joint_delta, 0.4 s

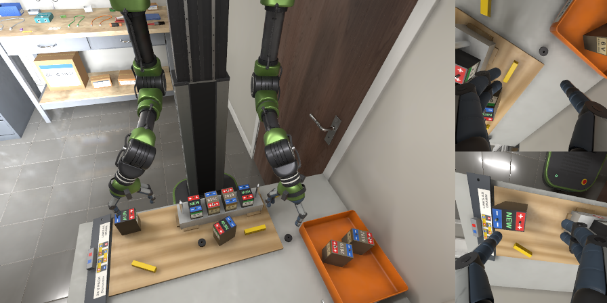R joints 10 -17 108 -36 -75 -111, 369 -333 164, 0 1 -100, -26 96 1, 96, tips 0 -57 146, 12 56 147, -12 56 147. L joints -13 -2 95 -30 -57 -128, 524 164 169, 11 -4 -99, 87 48 8, 97, tips 0 58 145, 12 -56 147, -12 -56 147. Torso joints 844. Base. Camera 852 -163 901, -65 21 -73, 27 96 4

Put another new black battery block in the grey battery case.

R573537438476483567501t500499500i500501500m500501500 L334434574527464443501t500500500i500499500m500499500 B500500500
